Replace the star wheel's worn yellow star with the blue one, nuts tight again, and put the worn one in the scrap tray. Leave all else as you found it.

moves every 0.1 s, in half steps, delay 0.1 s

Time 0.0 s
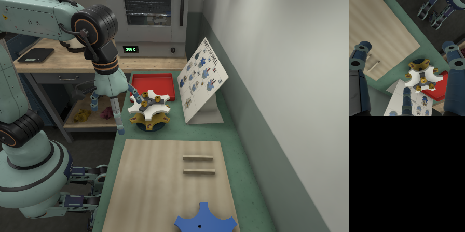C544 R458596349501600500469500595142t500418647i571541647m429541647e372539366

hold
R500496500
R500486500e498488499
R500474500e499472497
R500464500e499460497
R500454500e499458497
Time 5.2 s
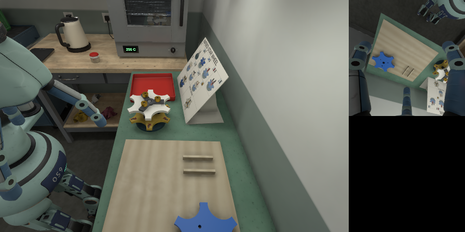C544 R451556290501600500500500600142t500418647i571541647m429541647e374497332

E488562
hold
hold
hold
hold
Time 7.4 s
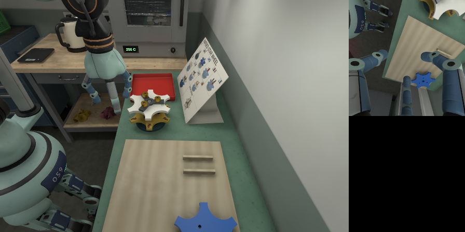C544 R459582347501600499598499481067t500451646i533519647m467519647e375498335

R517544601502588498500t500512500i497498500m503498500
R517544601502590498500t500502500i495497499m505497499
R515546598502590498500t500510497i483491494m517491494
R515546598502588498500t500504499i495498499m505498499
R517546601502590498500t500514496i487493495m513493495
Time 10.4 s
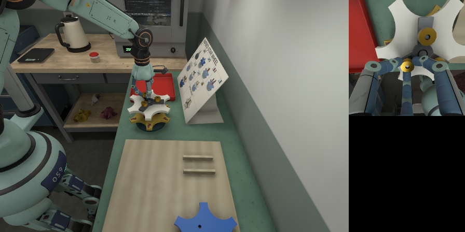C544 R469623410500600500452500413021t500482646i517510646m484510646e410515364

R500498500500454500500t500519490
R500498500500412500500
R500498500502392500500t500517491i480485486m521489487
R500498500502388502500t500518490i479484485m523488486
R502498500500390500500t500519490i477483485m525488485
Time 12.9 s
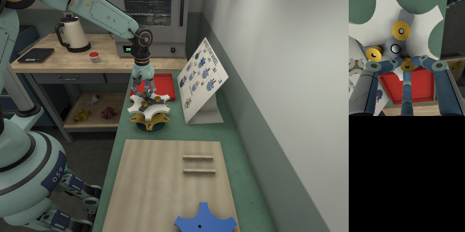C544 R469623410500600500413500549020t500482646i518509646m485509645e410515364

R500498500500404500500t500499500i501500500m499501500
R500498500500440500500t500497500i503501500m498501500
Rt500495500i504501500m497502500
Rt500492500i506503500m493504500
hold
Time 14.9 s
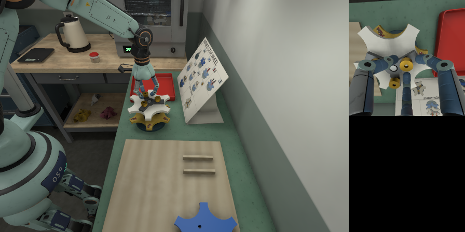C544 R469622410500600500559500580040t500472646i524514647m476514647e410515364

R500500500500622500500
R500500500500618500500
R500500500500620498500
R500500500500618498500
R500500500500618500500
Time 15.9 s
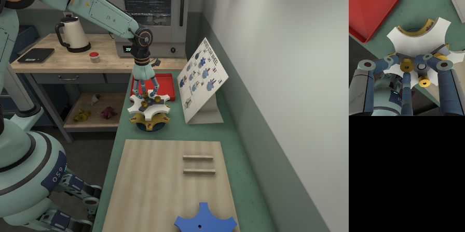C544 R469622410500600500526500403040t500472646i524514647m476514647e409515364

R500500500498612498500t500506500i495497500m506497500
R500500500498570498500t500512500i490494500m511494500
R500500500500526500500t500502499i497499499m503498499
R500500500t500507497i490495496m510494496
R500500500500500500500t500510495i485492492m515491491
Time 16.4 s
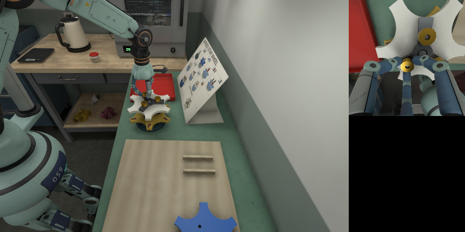C544 R469622410500600500452500412025t500480646i518510647m482511647e409515364

Rt500514494i482489490m519489489
R500500502500492500500t500508498i488493495m513493494
R500500500500454500500
R500498500500412500500t500507497m513494494
R500500500500394502500t500508496i487493493m514493493
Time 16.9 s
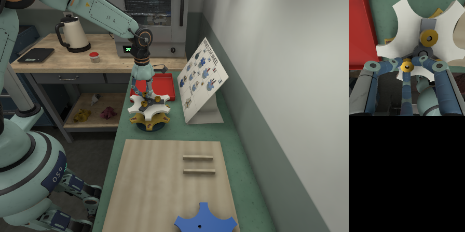C544 R469622410500600500465500406022t500482645i517509646m482509646e409515364

R500500500500388502500t500510495i485492492m516492492
R502500500500388502500t500511495i484491491m518491491
R500500500500390500500i483490491m519491490
R500500500502388500500i484490491
R502500500502388502500m520492490
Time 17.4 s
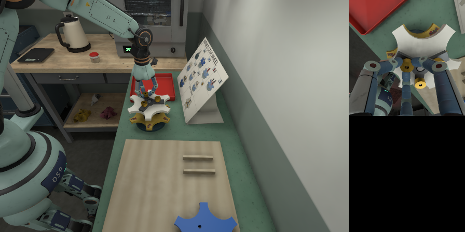C544 R469622410500600500562500421021t500482645i516509645m482509646e409515364

R502500500500388502500
R502500500500390500500
R502500502500390500500
R502500502500388500500
R502500502500386500500t500512494i484492491m519493490
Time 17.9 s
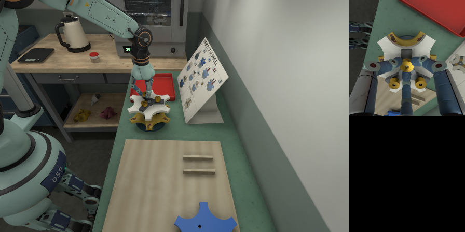C544 R469622410500600500599500512021t500481645i516509645m482509646e409515364

R502500502500388502500
R502500502500388502500
R502500502500390500500
R502500502500388500500
R502500502500388500500
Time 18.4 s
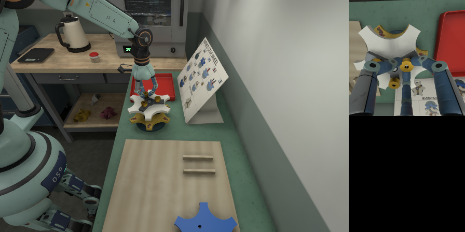C544 R469622410500600500539500592021t500481645i516508645m483509646e409515364

R502500502500388502500
R502500502500388502500
R502500502502386500500
R500500502502388500500
R500500502500388500500i481493490m517492491
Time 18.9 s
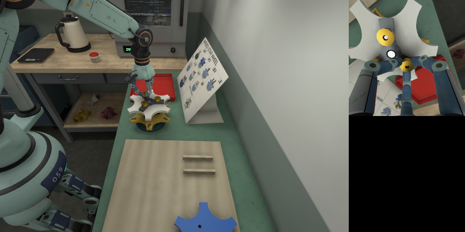C544 R469622410500600500440500580021t500482645i517508646m484509646e409515364

R500500502500390500500t500509496i486494493m513494494
R500498502500392500500t500503499i495498498m505498498
R500498502500402500500t500499500i501500500m499501500
R500500502500440500500t500497500i503501500m498502500
R500500500500476500500t500495500i504502500m496502500
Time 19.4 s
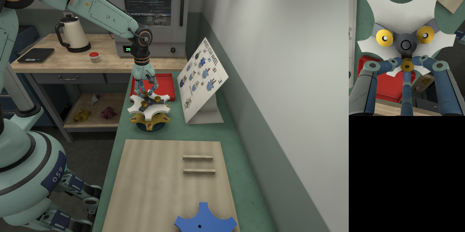C544 R469622410500600500400500494023t500481645i518509646m483510646e409515364

R500500500t500492500i505503500m494504500
Rt500494501i504503500m495503500
R500500500500510500500
R500500500500550500500
R500500500500594500500
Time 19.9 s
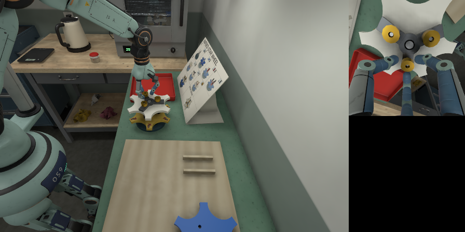C544 R469622410500600500401500486038t500473646i524513646m477514646e409515364

R500500500500618500500
R500500500500622500500
R500500500500622500500
R500500500500620498500
R500500500500618498500
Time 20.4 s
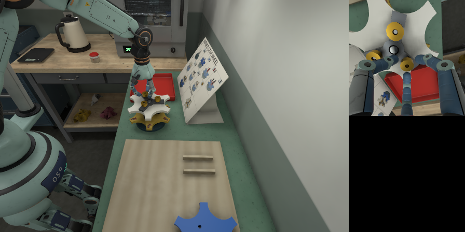C544 R469622410500600500436500577039t500472646i524513646m476514646e409515364

R500500500500618500500
R500500500500620500500
R500500500500620500500
R500500500500620500500
R500500500500620500500
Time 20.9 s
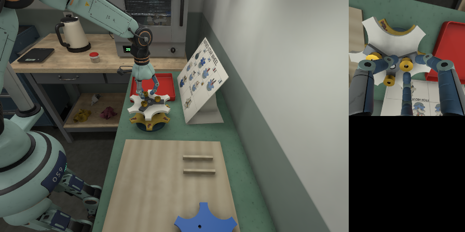C544 R469622410500600500540500591039t500472646i524513646m476514646e409515364

R500500500500620500500
R500500500500620500500
R500500500500622498500
R500500500498620498500
R500500500500620500500
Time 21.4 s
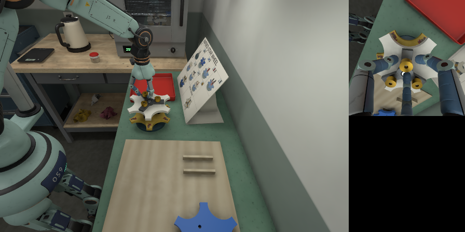C544 R469622410500600500600500503039t500472646i524513646m476514646e409515364

R500500500500620500500
R500500500500620498500
R500500500500620498500
R500500500500620500500
R500500500500618500500
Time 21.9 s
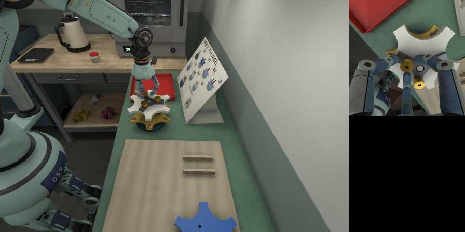C544 R469622410500600500546500411039t500472646i524513646m476514646e409515364

R500500500500618498500
R500500500500612498500t500505500i496498500m504498500
R500500500500570500500t500511500i491495500m509494500
R500500500500526500500t500511500i491495500m509494500
Rt500502499i497499499m503498499
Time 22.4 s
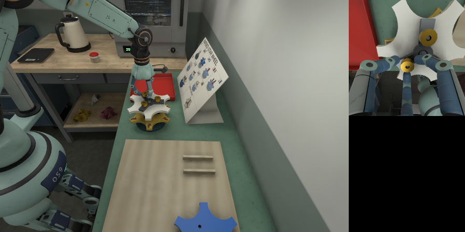C544 R469622410500600500454500411031t500477646i521512646m479512646e409515364

Rt500505497i492496496m508495496
Rt500511494i485492491m515492491
R500500500500492500500t500513493i482490490m517490490
R500500500500452500500t500512494
R500498500500412500500m516491491
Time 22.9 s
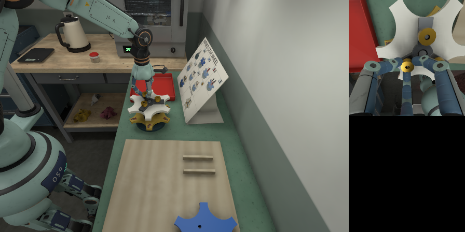C544 R469622410500600500453500412022t500482645i517510645m483509645e409515364

R500498500500394502500t500511495i484490491
R500498500500390502500m518493491
R500498500500388500500
R500498500500388500500
R500498500500388500500
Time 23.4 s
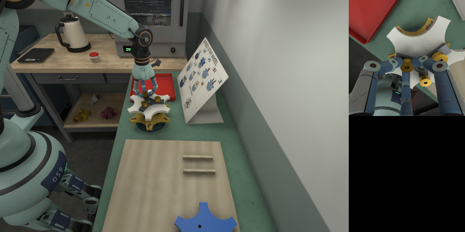C544 R469622410500600500544500410021t500482645i516510645m482508645e409515364

R502498500500388502500
R502498500500388502500
R502498500502390500500
R502498500502388500500i486490492m519495491
R502498500500386500500
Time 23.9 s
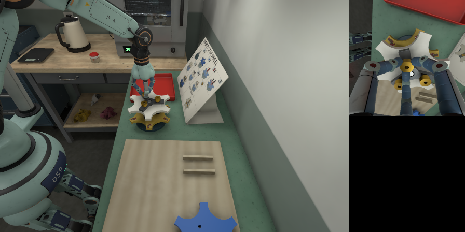C544 R469622410500600500600500492021t500482645i516509645m482508645e409515364

R502498500500390500500
R502498502500390502500
R502498502500388502500
R502498502500388500500
R502498502500388500500
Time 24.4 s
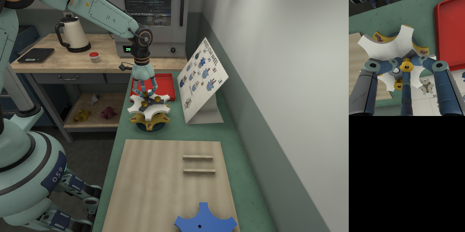C544 R469622410500600500557500582021t500481646i517508645m483508645e409515364

R502498502500390500500
R502500502500390500500
R502498502500390500500i483492491m516494491
R500498502500390502500
R500498502500388502500
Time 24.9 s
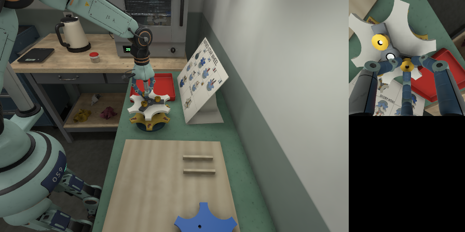C544 R469622410500600500458500591021t500482645i518508646m484509645e409515364

R500498502502388500500
R500498502502388500500t500509496i487494494m512495494
R500498502500392500500t500503499i495498498m504498498
R500498502500404500500t500499500i501500500m499500500
R500498502500440500500t500497500i503501500m498502500
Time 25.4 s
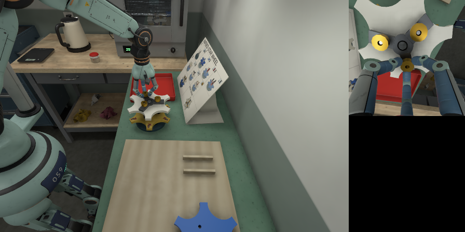C544 R469622410500600500401500511022t500481646i518509646m483509645e409515364

R500500500500478500500t500495500i504502500m496503500
R500500500t500493501i505503500m494504501
hold
R500500500500510500500t500496501i502502501
R500500500500550500500t500498500
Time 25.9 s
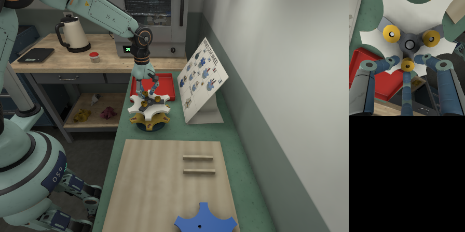C544 R469622410500600500401500484036t500474646i524512646m478513646e409515364

R500500500500594500500i500501500m499501500
R500500500500614500500
R500500500500618500500
R500500500500620500500
R500500500500620500500
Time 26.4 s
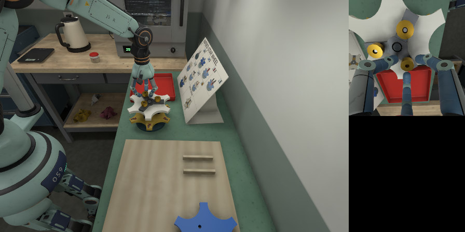C544 R469622410500600500420500560039t500472646i524514646m476514646e409515364

R500500500498620500500
R500500500498620500500
R500500500500620498500
R500500500500622498500
R500500500500622500500
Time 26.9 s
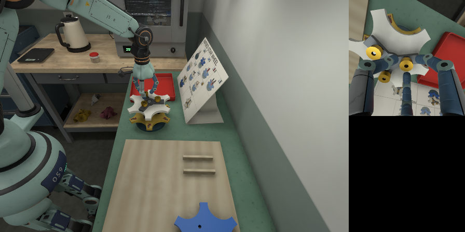C544 R469622410500600500519500598039t500472646i524514646m476514646e409515364

R500500500500620500500
R500500500500620498500
R500500500500620498500
R500500500500620500500
R500500500500620500500
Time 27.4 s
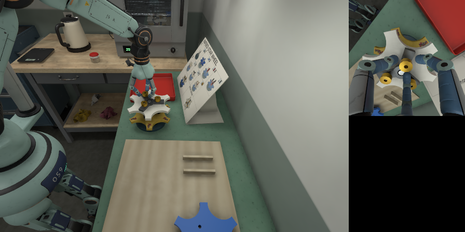C544 R469622410500600500593500536039t500472646i524514646m476514646e409515364

R500500500500620498500
R500500500500622498500
R500500500500620500500
R500500500500618500500
R500500500500618498500
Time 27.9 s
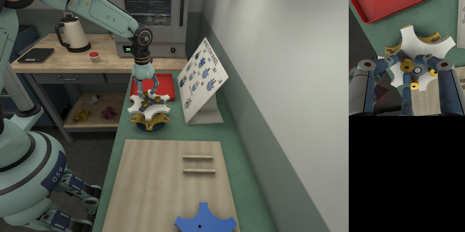C544 R469622410500600500565500424039t500472646i524514646m476514646e409515364

R500500500500618498500
R500500500500622500500
R500500500500612500500t500506500i495498500m505497500
R500500500500568500500t500512500i490494500m510494500
R500500500500526500500t500508500i492496500m507496500
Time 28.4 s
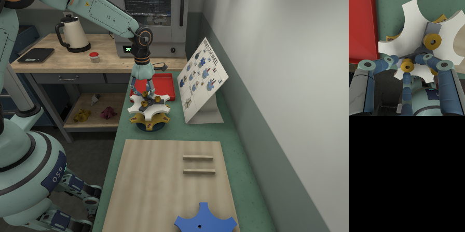C544 R469622410500600500462500407037t500473646i524513646m477513646e409515364

Rt500504499i494497498m506497498
Rt500507496i489494494m512493494
Rt500513493i482490489m518489489
R500500500500492500500
R500500500500454500500
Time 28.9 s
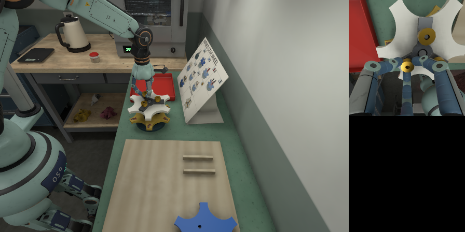C544 R469622410500600500452500412022t500482645i517510646m483510646e409515364

R500498500500412500500t500507497i489493495m512493494
R500498500500392500500t500508496i489493494m513493493
R500498500500388500500t500510495i487491493m515492492
R500498500500390500500t500512495i485490492m517492491
R500498500500388500500t500512494i485490491m518491490
